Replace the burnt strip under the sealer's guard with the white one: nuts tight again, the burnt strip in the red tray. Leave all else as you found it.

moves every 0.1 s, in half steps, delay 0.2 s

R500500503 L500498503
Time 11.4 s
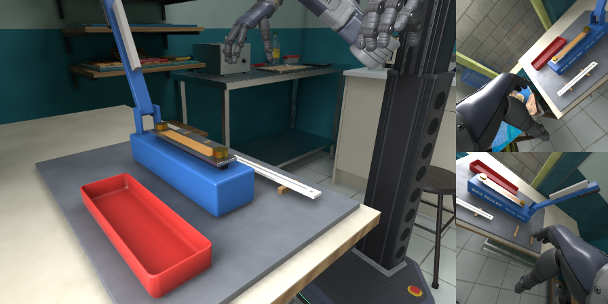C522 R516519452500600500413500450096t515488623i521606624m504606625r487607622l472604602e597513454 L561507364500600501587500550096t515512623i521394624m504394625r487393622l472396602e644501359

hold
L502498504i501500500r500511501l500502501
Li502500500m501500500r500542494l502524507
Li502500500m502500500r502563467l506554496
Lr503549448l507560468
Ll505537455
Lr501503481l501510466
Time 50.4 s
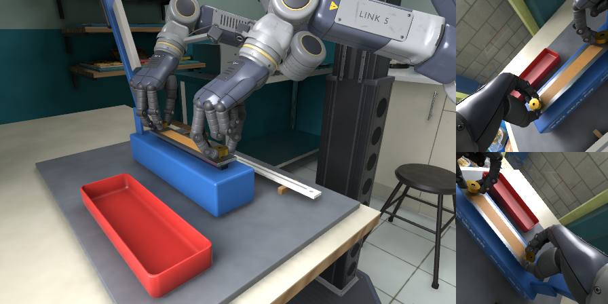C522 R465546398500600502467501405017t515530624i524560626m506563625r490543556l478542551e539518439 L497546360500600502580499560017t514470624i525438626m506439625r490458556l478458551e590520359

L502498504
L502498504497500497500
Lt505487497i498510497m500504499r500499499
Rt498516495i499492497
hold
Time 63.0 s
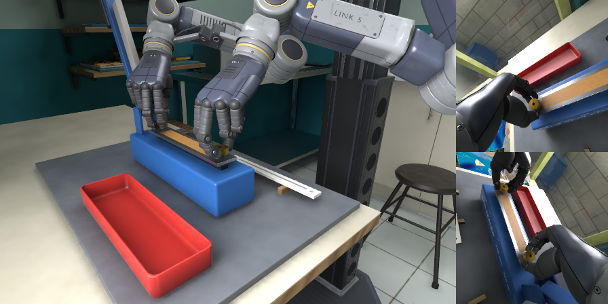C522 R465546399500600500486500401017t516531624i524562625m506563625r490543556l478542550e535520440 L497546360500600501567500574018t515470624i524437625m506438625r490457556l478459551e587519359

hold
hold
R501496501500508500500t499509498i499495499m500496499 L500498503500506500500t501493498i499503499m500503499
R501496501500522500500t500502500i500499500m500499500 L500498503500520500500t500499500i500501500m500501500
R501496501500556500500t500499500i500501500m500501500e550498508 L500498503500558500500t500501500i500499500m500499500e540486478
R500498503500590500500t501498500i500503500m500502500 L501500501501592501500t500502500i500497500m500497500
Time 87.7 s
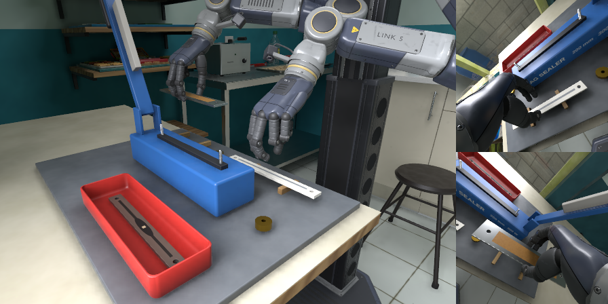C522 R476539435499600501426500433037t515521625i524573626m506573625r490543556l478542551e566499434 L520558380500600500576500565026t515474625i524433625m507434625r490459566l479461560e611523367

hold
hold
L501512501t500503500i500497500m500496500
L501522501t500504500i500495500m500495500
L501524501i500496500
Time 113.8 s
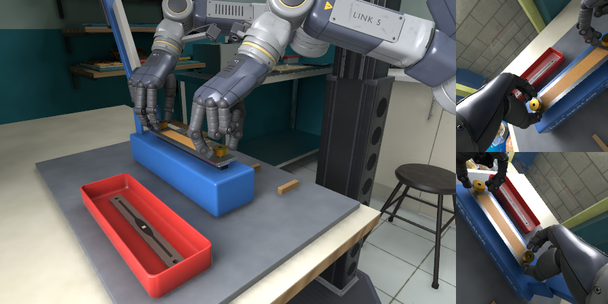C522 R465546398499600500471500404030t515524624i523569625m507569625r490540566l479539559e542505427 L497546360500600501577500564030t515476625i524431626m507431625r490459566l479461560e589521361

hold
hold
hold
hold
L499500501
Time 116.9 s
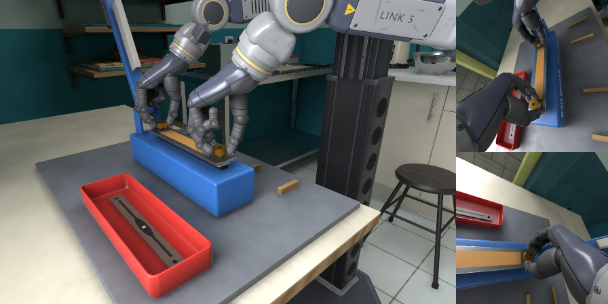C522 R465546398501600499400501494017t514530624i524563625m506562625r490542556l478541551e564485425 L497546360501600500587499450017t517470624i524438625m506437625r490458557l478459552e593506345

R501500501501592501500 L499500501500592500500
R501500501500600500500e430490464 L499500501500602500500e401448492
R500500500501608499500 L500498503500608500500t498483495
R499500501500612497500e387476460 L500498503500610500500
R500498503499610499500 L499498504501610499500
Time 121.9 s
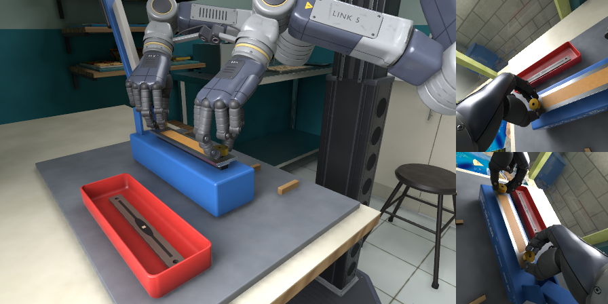C522 R465546398500600500478500403017t514530624i524562625m506561625r490540563l479539557e544506429 L497546360500600499573500568018t515470624i524438625m507437626r490459563l479460556e590519358

R501498501500602500500t503515496r500500497l500500498 L501498501501604501500t501482495r500499497l500500498
R501498501501594501500r500501497l500500498 L501498501500594500500i498508498m500508497l500500498
R503500503501584501500 L499498501500582500500i498509497r500499497l500499498
R501500501500578500500 L499498501501578501500t500483495l500499498
R501500501500576500500r500501498l500501499 L499498501501578501500
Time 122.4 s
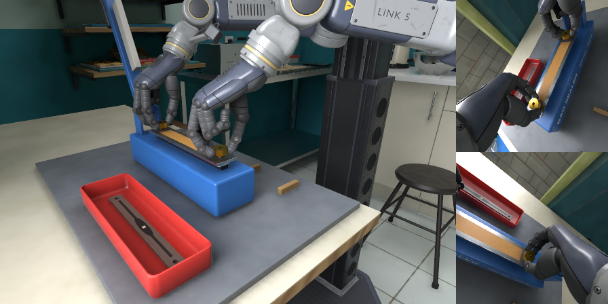C522 R465546399500600500411500454017t514530624i524562625m506562625r490541559l479540553e563494428 L497546360501600499599499489017t516469624i524437626m507437625r490459559l478460553e598508347

R503498500500576500500 L499498501500578500500r500499499l500499499
R503498500500580500500 L499498501500582500500
R500500500501586499500r499501499l500501499 L499498501501588501500e429464485
R500498500501594499500 L500498503501594501500
R501498501500602500500e424484458 L500498503500602500500
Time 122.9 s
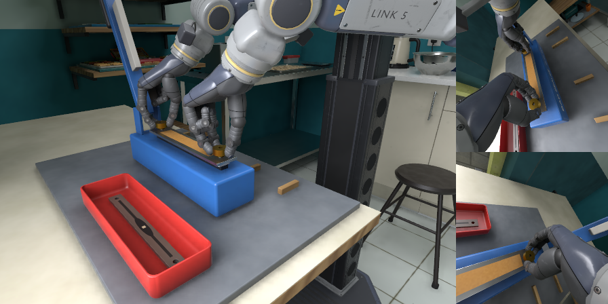C522 R465546398500600499403500526017t514530624i524562625m506562625r490542557l478541552e561489425 L497546360500600499566499425017t516470625i524438625m506437625r490458556l478458551e586500342

R501500501500608500500 L499498501501608499500
R499498501501612499500 L499498504501610499500
R499498501501608499500e377464464 L499498504500608500500t499484494r500499499e389450536
R500498503501598499500 L499498504499598499500
R500498503499580499500 L500496503499578499500
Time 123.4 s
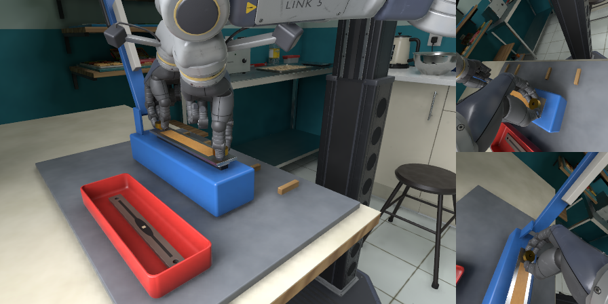C522 R465546398499600500468500595017t514530624i524562625m506562625r490543556l478541551e537483415 L497546360500600501474500403017t516469625i524438625m506437625r490457556l478458551e558488347

R500498503499544499500t505515496i498489497 L500496503499544499500
hold
L502496504500502500500
hold
R500498503499498499500t502510498i499493498m500495499 L500498503500498500500t499489497i499506498m500505498
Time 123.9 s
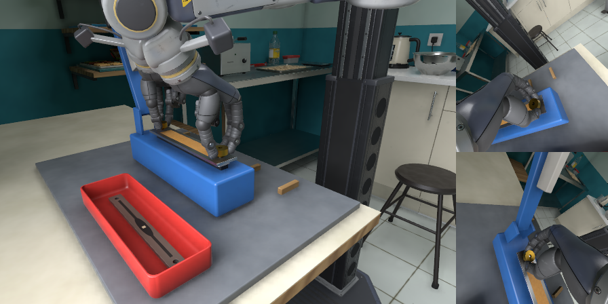C522 R465546398499600500513500599017t515530624i524562626m506562625r490543556l478541551e525480414 L497546360501600500434501425017t515469624i524438625m506437625r490457556l478458551e549484351

R499498504500492500500t500502500i500498500m500499500 L500498503500490500500t500497500i500501500m500501500
R500498503500474500500t500499500i500501500m500501500e520502499 L502498504499474501500t500501500i500499500m500499500
R500500503500438500500t500498500i500502500m500503500 L502498504497438500500t500502500i500498500m500498500e546516472
R500500503500406500500t500497499i500503499m500504499 L500500503500406500500t500503500i500497500m500497500
R501498501500394500500t500496500i500506500m500505500r500500501l500500501e606534528 L501498501500394500500t500504500i499495500m500496500r500501501l500500501
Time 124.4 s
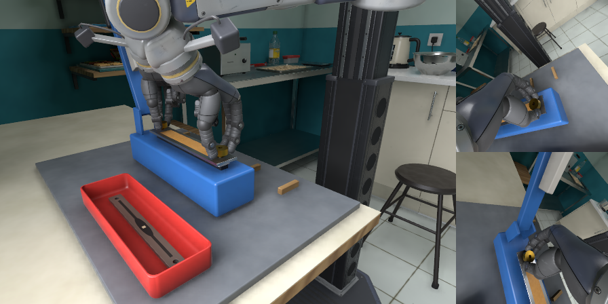C522 R465546398500600500498500600020t515528624i525564626m506563625r490543556l478541551e533481415 L497546360500600500446500416021t515471624i524436626m507435626r490457556l478458551e555486348

R503498503500392500500t500497500i499505500m500504500r500499502 L504498501500392500500i499495500r500502504l501502503e605544473
R502500504500392500500r500498506l501498505 L503498503499392501500i500497500r500501503l501503504
R502498504500396500500r500499504l500499503e576518539 L502500504499396501500r500502506l500501504e603544495
R499498504499404501500l501498504 L500498506501404501500r500500504l500501503
R500500503499412501500r500500502l501498503e537494519 L499498504501412501500r500500504
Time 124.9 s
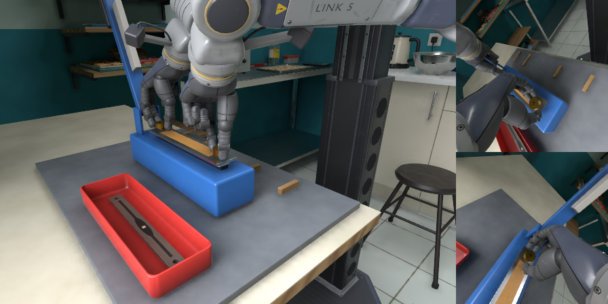C522 R465546398501600500415501553030t515524624i524570626m506569625r490541560l478540554e559489424 L497546360500600499541499409030t515475624i524430626m507431626r490458559l479461554e583498342

R499502504501418501500l501499503e520508516 L500500503500418500500r500500502l501500502
R499500504501420501500r500500502e502550527 L500500503500420500500r500500502
R499500504500420500500r500500502e483588539 L500500503500420500500l500500502
R501498501499416501500r500500502l500500501e464584535 L500498503500418500500r500501502
R501498501499412501500r500500502 L500498506500414500500
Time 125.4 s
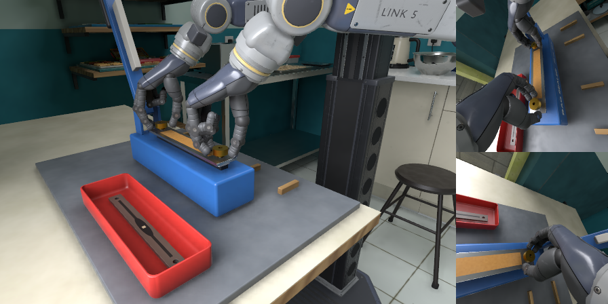C522 R465546399500600500403500476030t515524624i524570626m506569625r490541564l479539558e563498431 L497546360500600500594500467030t515475624i524430626m507431626r490459565l479461558e598505345

R501500501499406499500 L499500504500406500500
R500500500500398497500r500499501e409540494 L499500501499398499500l501500501
R500500500499402499500 L500498500499404499500
R500502503499422499500 L500498500499422499500
R502502504500450497500e447502489 L501500501499448499500
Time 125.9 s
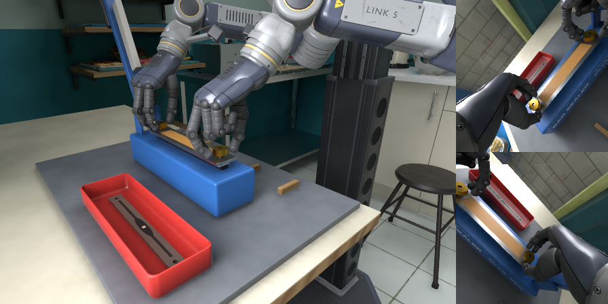C522 R465546398499600500456500410030t515524624i524570626m506569625r490540566l478539559e545512434 L497546360500600500587500550030t515475624i524430626m507431626r490460566l479461559e592516355

R504500504500478497500 L503502503499476499500
R504498501499494499500 L504500501
hold
hold
hold
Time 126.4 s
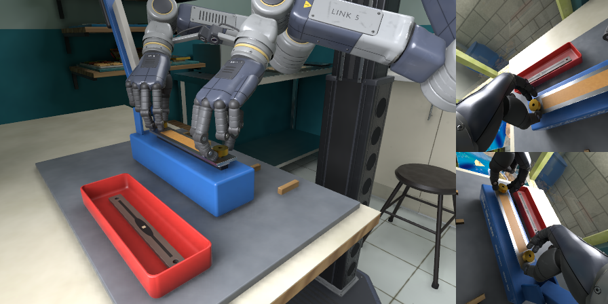C522 R465546398500600500486500401030t515524624i524570626m506569625r490540566l478538559e538512433 L497546360500600500567500575030t515475624i524430626m507431626r490460566l479461560e587518357

Rt500504500i500494499m500497500 Lt500496500i500506500m500505500
Ri500493499m500496500 Lt500495500i500507500m500506500
Rt500504500m500496500 Lt500495500i500507500m500506500
Rt500504500i500496500m500496500 Lt500501500i500507500m500506500
Rt500499500i500501500m500496500 Lt500501500i500507500m500501500
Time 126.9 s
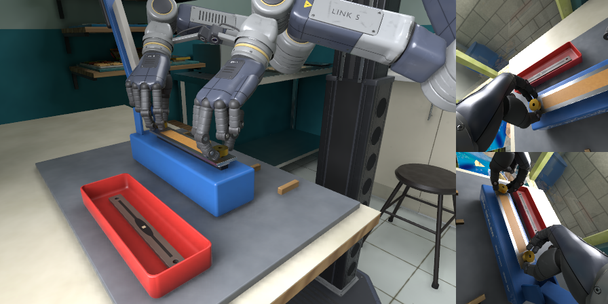C522 R465546398500600500486500401023t515527624i524564625m506566625r490540566l478539559e538512433 L497546360500600500567500574022t515473625i524436626m507436626r490460566l479461560e587518357

Rm500496500 Lt500495499i499503499m500503499
Rm500498500 Lt501487497i499504498m499505497r500500498l500500498
Rt501507499i500497500m500498499r500500499 Lt501482495i498506497m499507496r500500497l500500497
Rt501512498i499494499m500497498r500500497l501501498 Lt501486496m500506497
Rt501509498i500496499l501501497 Lt500488497i499506498r500500497l501500497
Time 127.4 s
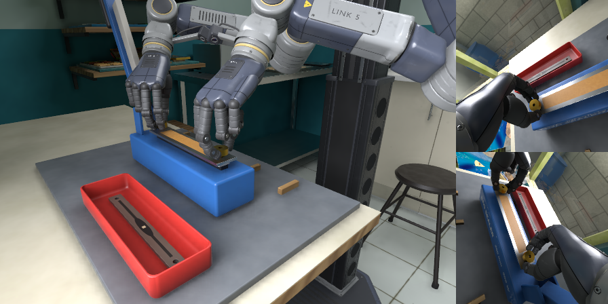C522 R465546398500600500486500401022t515526624i524565625m506562625r490540566l478538559e538512433 L497546360500600500567500574018t515472624i524439626m506438626r490460565l479461559e587518357

R501498501500506500500t501509498i499496499m500496498r500500497 L501498501500506500500m500506498r500500497
R501498501500534500500t501510498i499495499m500495499r500500497l501500498 L501498501500534500500r500500497l501499498
R501498501500566500500t501512497i499494498m500494498r500500497l500500498e564492508 L501498501500566500500r500500497l500500498e549482474
R503500503500588500500r500500497l500500498 L501498501500588500500
R503500503500600500500t502513496i499494498r500501497l500501498e585464503 L501500501500600500500t501485496i498507498m499507497r499500497l500500498
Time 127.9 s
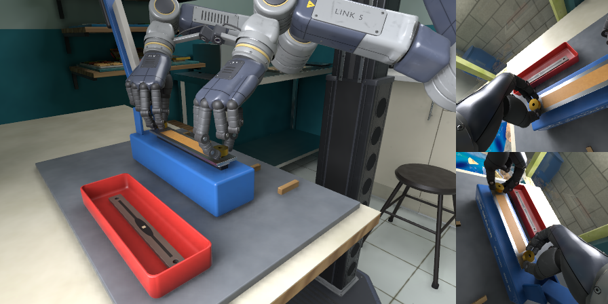C522 R464546398501600500469500405018t515529624i523563625m506562625r490540562l479539556e545512434 L497546360501600500579500561018t515471624i524439626m506438625r491460561l479460555e592516355

R501500501501598501500t503515496i499493498m499493497r500501497l500501498 L501500501501598501500t501484495i498508497m499508497r499499498l500499498
R501500501503592500500t503516495i499492498m499492497l500501498 L501500501501592501500t501483495i498509497
R501500501501588499500r500501498l500501498 L500500500501588499500i499509497r500499499l500499499
R501500501500586500500 L500500500501586499500t500484495r500499499l500499499
R501500501500584500500r500501499l500501499 L500500500500586500500
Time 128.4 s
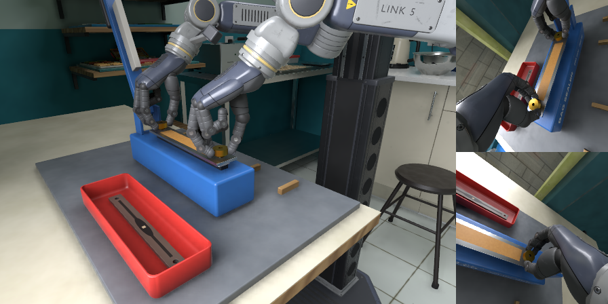C522 R465546399501600500407501464017t514530624i524563625m506562625r490541558l478541552e563499432 L497546360500600499598499478017t516470624i523439626m506438625r490460558l479460552e597503344

R500500500501588499500 L500498500501590501500
R500500500503594500500 L499498501501594499500r500498499e422468490
R500500500503600500500i498491497r499502499 L499500501501600499500
R499500501501606499500e422466451 L499500501500606500500
R499500501500610500500 L499500501500610500500
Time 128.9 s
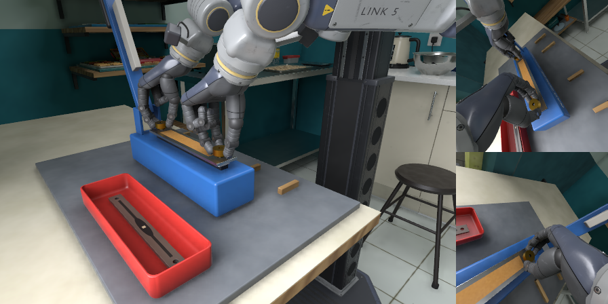C522 R465546398500600499411500545017t514530624i524563625m506562625r490542556l478542551e556494425 L497546360500600500548499412017t516470624i524439626m506438625r490458556l478459551e580496341

R499500501500612500500 L500500503500612497500e381448530
R500500503500606497500 L499498504500604497500
R499498504500594497500 L499498504499592499500
R499498504500566497500e420470488 L499498504499568499500t498485495l500499500
R500498503500530497500 L500498503499532499500
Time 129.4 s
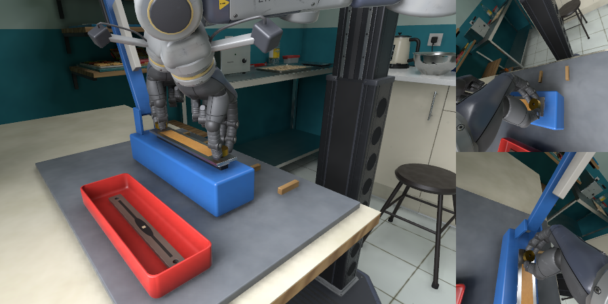C522 R465546398499600500490500599017t514530624i523563625m506562625r489543556l478542551e530484415 L497546360500600501453500412017t516470624i524438626m506438626r490457556l478459551e553485349

L500498503499508499500
R500498503499502499500
hold
hold
hold
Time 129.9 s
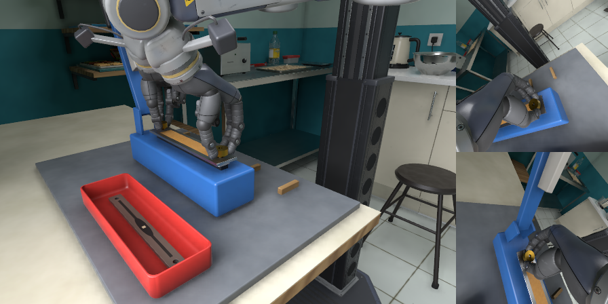C522 R465546398500600500512500599017t515530624i523563625m506562625r489543556l478542551e526482415 L497546360500600501435500424017t515470624i524438626m506437626r490457556l478458551e550483351

hold
R499498504
hold
Li498510497m500509496
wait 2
R499498504500492500500t501508498i499496499m500496499 L499498504499492499500t499492498i499505498m500505498
R499498504500478500500t500501500i500500501m500499500 L499498504499480499500t501500500i501500500m500500501
R500498503500446500500t500499500i500502500m500502500 L499500504499446501500t500502500i500499500m500499500e539514476
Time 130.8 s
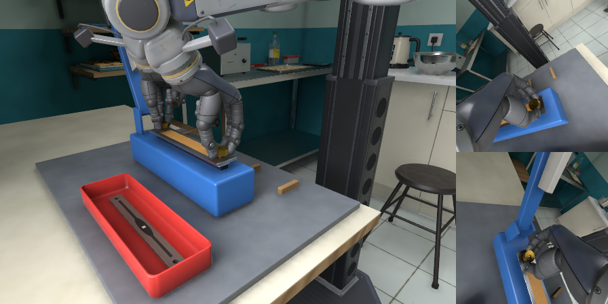C522 R465546398500600500509500600018t515529624i523563625m506562625r489543556l478542551e526482415 L497546360500600500437501423018t515470624i524438626m506437626r490457556l478458551e550484351

R500500503500412500500t500498500i500503500m500503500 L500500506499410501500t500503500i500497500m500498500
R503500503499396501500t500497500i500504500m500504500e604538529 L503498503500394500500t500504500i499497500m500497499
R503498503499394501500t500497500i500503500m500503500 L503498503500392500500t500504500i499494499m500495499r500501502l500501501
R503498503500392500500i500502500m500504500r500499501l500500501e588534544 L502498504500394500500t500502500r500503503l501502505e606540481
R502500504501394501500r500498504l501498503 L500498506500394500500i500497500m500498500r500502506l500501503
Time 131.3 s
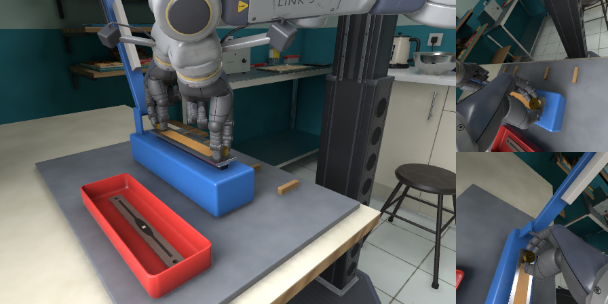C522 R465546398500600499437501578026t514525624i523567626m506566625r489543556l478542551e549490421 L497547360500600500509500400027t515474624i524433626m506433625r490457556l478458551e571492342

R500500506500400500500i500501500r500499503l500499503e561518538 L499498504500398500500r500501504l501502505
R499500504500404500500r500499506l501498505 L500498503500404500500i500501500l501501504
R499500504499408501500m501502500l500500503e514548538 L500500503500408500500r500500502e563540521
R499500504499410501500r500499505l500500503e490574546 L499500504499410501500r500500502l500500502
R499498501500408500500i500501500l500500502 L499498504499410501500r500500502e532540530
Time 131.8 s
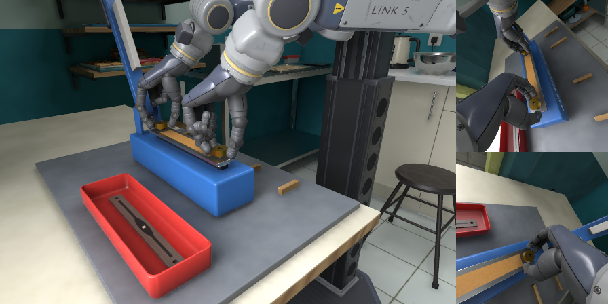C522 R465546399501600500400501496029t514525624i523568626m506569625r490541562l478540556e563499431 L497547360501600500586499449030t515475624i524431625m506431625r490460562l479461558e594502343

R500500503500408500500 L500498503500410500500r500500502l500500501
R501502501500406500500r500500501l501500501 L500500503500406500500r500500502
R501500501500400500500l501500501 L500500503500400500500
R501500501499398499500 L499500501499398501500
R502502504499412499500 L500500500497414500500e444528530
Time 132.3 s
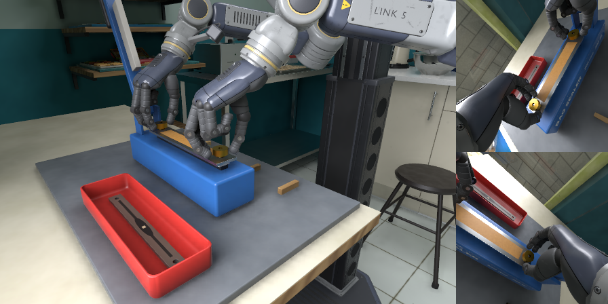C522 R465546398499600501440500420030t514524624i523569626m506569625r490541565l478540559e551513437 L497546361500600501594500533030t515475624i524431625m506431625r490460565l479461559e596514353

R502502504500434497500l500499501 L501500501499436499500
R503502503500464497500 L501500501500464497500
hold
L504500501499498499500
hold
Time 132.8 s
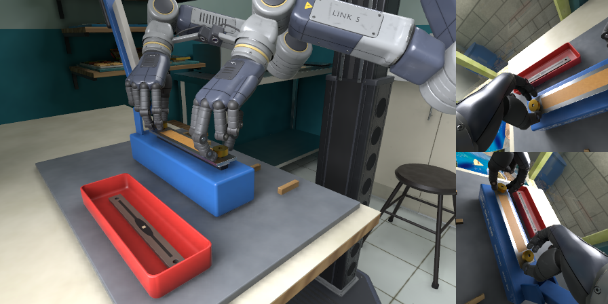C522 R464546399500600500486500401030t514524624i523569626m506569625r490540566l478539560e537516436 L496546360500600500567500574030t515475624i524431625m506431625r490460566l479461559e587519358

hold
hold
hold
hold
hold
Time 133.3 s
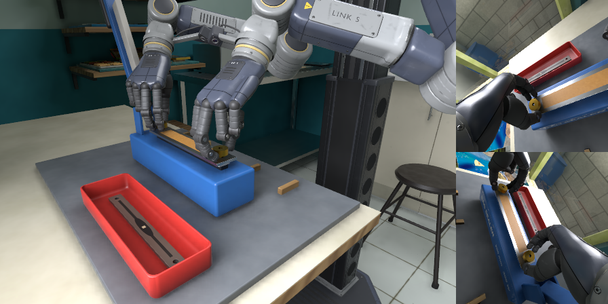C522 R465546399500600500486500401030t514524624i523569626m506569625r490540566l478539560e537516436 L497547360500600499567500574030t515475624i524431625m506431625r490460566l479461559e587519358

hold
R501500501t501505500i500494500m500495500 Lt500496500i500505500m500505500
hold
Rt500505500i500494500m500495500 Li500505500m500505500
Rt500499500i500494500m500495500 Lt500502500i500505500m500505500
Ri500499500m500495500 Lt500502500i500505500m500505500
Rt500503499i500497499m500499499 Li500505500m500501500
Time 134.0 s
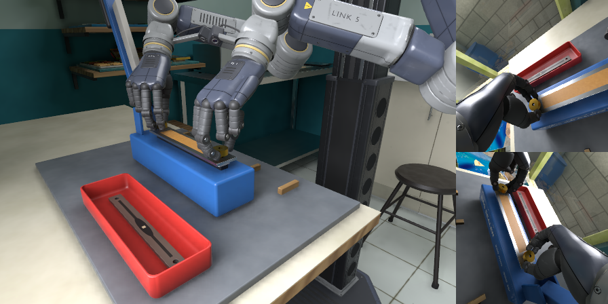C522 R465546399500600500486500401021t515528625i523564626m506564625r490540566l478539560e537516436 L497547360500600499567500574022t515473624i524436625m506436625r490460566l479461559e587519358

Rt501512497i499495498m500498498r500500499l501500498 Lt501494499i499502499m500503498
Rt502517495i499492497m499495497r500500497 L502498504t501487497i498504498m500505497r500500497l500500498
Rt501513497i499494498m499496498l501501497 Li499505498l501500497
Ri499493498m500495498r500500497 Lr500500497
R501498501500516500500t501512497r500500497l501501497e517492497 L501498501500518500500i499506498m500506498r500500497l501499497
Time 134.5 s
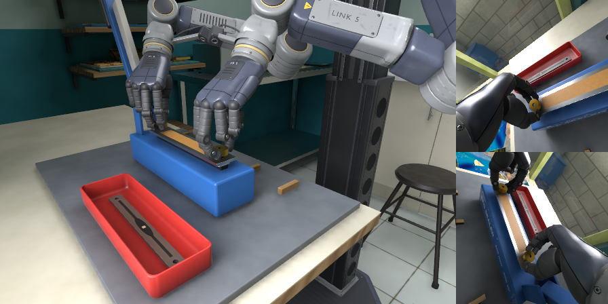C522 R465547399500600500486500401018t515529624i524562625m506563625r490540564l479539558e537516436 L497547360500600499567500574019t515472624i523438625m506438625r490460564l479461558e587519358

R501498501500548500500t501513497 L501498501500550500500r500500497
R501498501500578500500r500500497l500500498 L501498501500578500500r500500497l500500498e553476470
R501498501500596500500t502515496i499493498m499494498l500500498e584478507 L503498503500596500500t500489497r500500497l500500498
R501498501501600501500t503516496i499492498r500501497l500500498 L503498503500600500500t500487497i499507498m500506498l500500498
R500498503501598501500t503517495i499491497m499493497l500501498 L501500501503596500500t500486497i499508498m500508497r500499498l500499498
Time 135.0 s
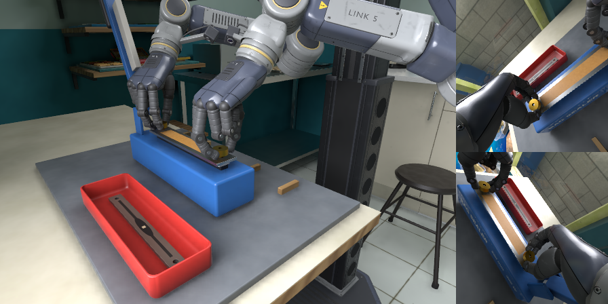C522 R465547398501600500446500416018t514529624i524562625m507563625r490540560l479540554e551513437 L497547360501600499592499539019t515472624i524439625m506438625r490460559l479460554e596514352

R500500503500594500500r500501498 L501500501501594499500t500485496i499509497l500499498
R500500503500590500500i498491497m500492497r500501498l500501499 L501498501500590500500
R501500501501588499500r500501499l500501499 L501498501500588500500r499499499l500499499
R501500501501592499500 L501498501501592499500
R500500503501596501500 L500498503501598499500
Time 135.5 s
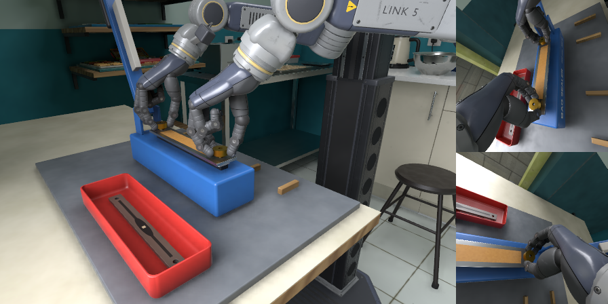C522 R465547398501600500401501489018t514530624i524562625m506563625r490542556l478541551e562501432 L497547360500600499589499454018t515471624i524439625m507438625r491459557l479459551e594502343

R500500503501602501500 L500498503501602499500r500498499e406458491
R502500504501608499500 L501498501501606499500
R500500503501610499500e409452445 L501498501500610500500
R500498503500612500500 L500498503500612500500
R502498504500606500500 L500498503499608499500
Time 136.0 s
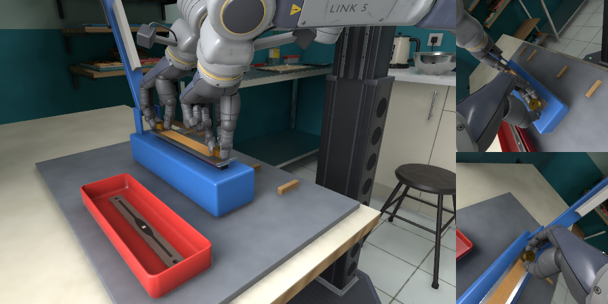C522 R465547398500600500433500574018t514530624i524562625m506563625r490542556l478542551e547492421 L497547360500600500515500401018t515471624i524438625m507438625r490457556l478458551e569492342

R502498504499594499500 L500498503499594499500
R502498504499572499500t504516495r500501499e419466484 L501496501499572499500e433470533
R503498503500536500500 L501496501499538499500
R503498503500510500500t504515495i498492497m500493497
Rt503511497i499493498m500495498
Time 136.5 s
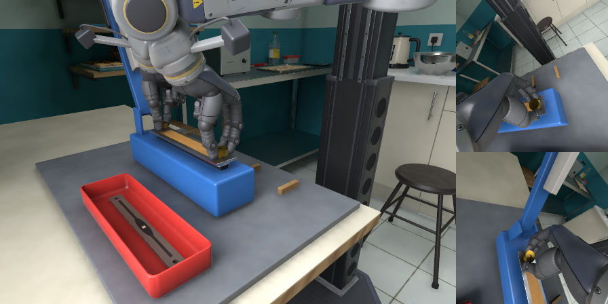C522 R465547398500600500509500600018t515530624i524562625m506563625r490543556l478542551e526483415 L497547360500600500437500422018t516471624i525438625m507438625r490457556l478458551e551484350

hold
R500498503499498499500t501507498i499496499m500497499 L501496501499498499500t500491498i499506499m499506498
R500498503499490499500t500501500i499499500m500499500 L501496501499490499500t500499500i500501500m500501500
R500498503499470501500t500499500i500501500m500501500 L501498501499470499500t500501500i500499500m500499500
R500500503499434501500t500498500i500502500m500503500 L503498503497434500500t500502500i500498500m500498500
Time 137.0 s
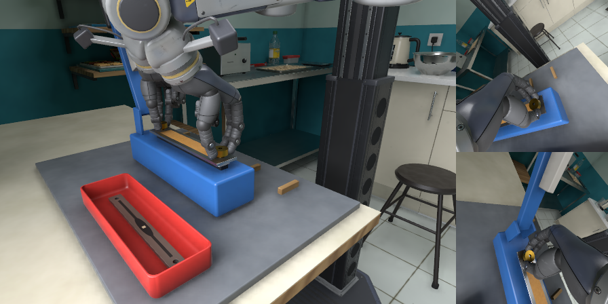C522 R465547398501600500509500600019t516529624i524563626m507563625r490543556l478542551e526484415 L497546360500600501437501422019t515471624i525438626m506438626r490457556l478458551e551484350

R501500501500406500500t500497500i500503500m500504500e593538521 L503500503497406500500t500504499i500497499m500497499e582532465
R504498501501394501500t500497500i500504500m500504500 L503500503500394500500t500504500i500495499m500495499r500501501l500501501
R503498503499394501500i500504500r500500501e595542542 L503498503501392501500t500502500i499494499m500495499r500501502e604542474
R502498504499394501500t500499500m500502500r500499502l500499501 L502498504499394501500i499497500m500497500r500502506l501502505
R500500506500394500500t499500500r500498506l501498505e568532547 L502500504499396501500r500501504l500501504
